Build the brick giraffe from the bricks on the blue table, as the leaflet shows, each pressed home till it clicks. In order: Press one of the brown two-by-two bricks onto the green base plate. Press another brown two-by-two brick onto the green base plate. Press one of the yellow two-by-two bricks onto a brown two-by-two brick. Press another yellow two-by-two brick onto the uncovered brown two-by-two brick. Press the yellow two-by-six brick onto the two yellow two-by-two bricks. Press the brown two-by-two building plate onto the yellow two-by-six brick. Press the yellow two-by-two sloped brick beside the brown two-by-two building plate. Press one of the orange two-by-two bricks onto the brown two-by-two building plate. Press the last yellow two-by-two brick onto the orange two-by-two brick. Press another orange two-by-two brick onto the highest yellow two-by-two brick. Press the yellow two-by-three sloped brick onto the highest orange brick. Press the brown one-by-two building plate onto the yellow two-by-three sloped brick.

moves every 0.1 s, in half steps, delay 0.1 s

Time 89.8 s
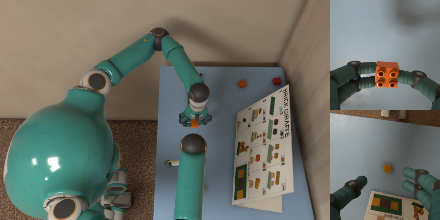C559 R511762340499600499485500599056t500463645i512535646m488535646e495709267 L521791410498600500600502500025t500524629i512482631m488481630e484733472

R541594508500488498500 L512482604500498500500
R541590508500488498500 L512482600500498500500
R537586508502488500500 L510486596
R533580507500488500500 L509492587
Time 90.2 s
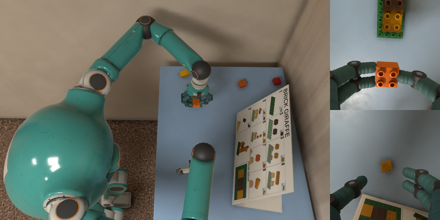C559 R520782342500600500477500597056t500463645i512535646m488535646e498721271 L524787432498600500600502501025t500524629i512482631m488481630e472727483

R524564504500488498500 L509500567502498500500
R514548503500490498500 L505508549
R508528501 L503508526
R502508500500498500500 L501504510
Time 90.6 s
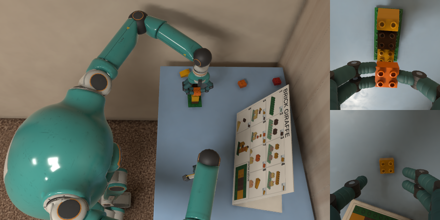C559 R525795343500600499469500595056t500463645i512535646m488535646e499730273 L525787446498600500600502502025t500524629i512482631m488481630e465724487

hold
R500498500
hold
hold
L496510504498500498500
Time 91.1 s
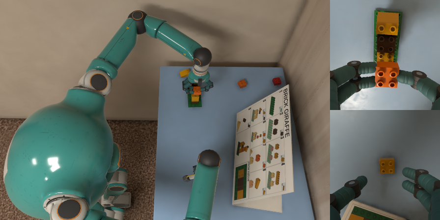C559 R525796343500600500469500595056t500463645i512535646m488535646e500731273 L525787446498600501600502502025t500524629i512482631m488481630e464724487

L493520509498502496500
L495520510
L497516506
L500510502
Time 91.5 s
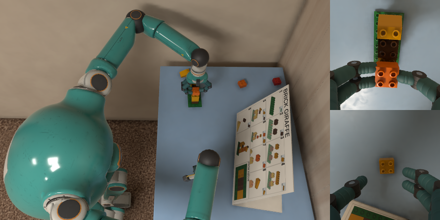C559 R525796343500600500469500595056t500463645i512535646m488535646e500731273 L524791448500600500600500501025t500524629i512482631m488481630e462724488

hold
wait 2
L502502500
L502504500
L500504500
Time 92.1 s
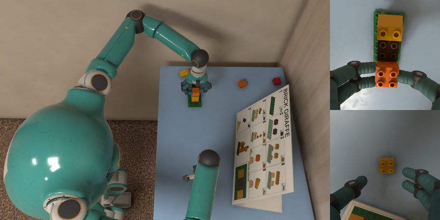C559 R525796343500600500469500595056t500463645i512535646m488535646e500731273 L524792448500600500600500501025t500524629i512482631m488481630e462724488

hold
hold
hold
L500500502
L500500502500498500500
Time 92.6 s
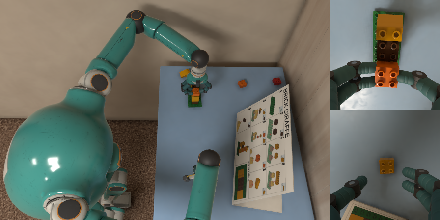C559 R525796343500600500469500595056t500463645i512535646m488535646e500731273 L524793448500600500600500501025t500524629i512482631m488481630e462725488

hold
hold
L500504500
L500510500
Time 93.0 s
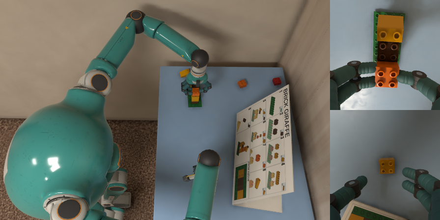C559 R525796343500600500469500595056t500463645i512535646m488535646e500731273 L524793448500600500600500502025t500524629i512482631m488481630e462724488

L500514500
L500514500
L500520500
L500522500
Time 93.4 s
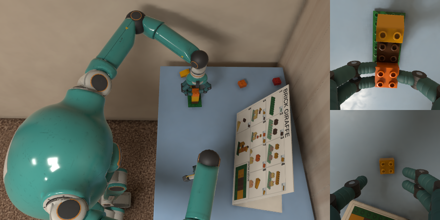C559 R525796343500600500469500595056t500463645i512535646m488535646e500731273 L524794448500600500600500502025t500524629i512481630m488481630e462725488

L500518500
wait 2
L500512500t500490496i500509497m500509497
L500506500t500500501i500501500m500501500
L500504500t500502500i500499500m500499500
L500502500500500500500t500503500i500498500m500498500
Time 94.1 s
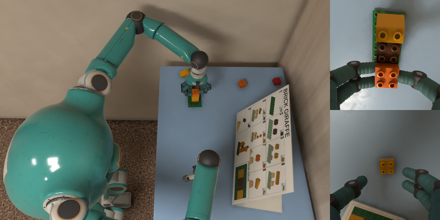C559 R525796343500600500469500595056t500463645i512535646m488535646e500731273 L524795448500600500600500502026t500524629i512481630m488481630e462725488

Lt500504500i500497500m500497500
Lt500507501i500490500m500491500
Lt500506500i500490500m500490500
Lt500503500i500493500m500493500
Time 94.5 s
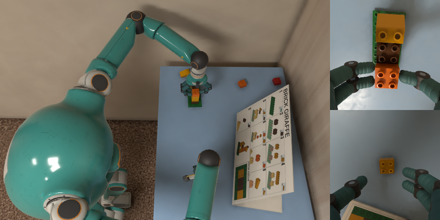C559 R525796343500600500469500595056t500463645i512535646m488535646e500731273 L524795448500600500600500502036t500529629i512477630m488477630e462725488

R498504500t500504500i500496500m500496500 L500496500
R494520501t500505500 L500476498t500499500
R488538503i500495500m500495500 L501450494
R490546503t500504500i500496500m500496500 L495434473
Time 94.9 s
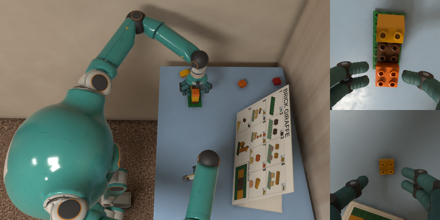C559 R524797343500600500469500595051t500466645i512533646m488533646e500732273 L524793448500600500600500502045t500532629i512470630m488470630e462725488

R496544502t500504500i500496500m500496500 L487430450e513480489
R500536500t500504500i500496500m500496500 L485432432e524482484
R500526500t500504500i500496500m500496500 L483436426
R500514500t500504500i500496500m500496500 L484440424
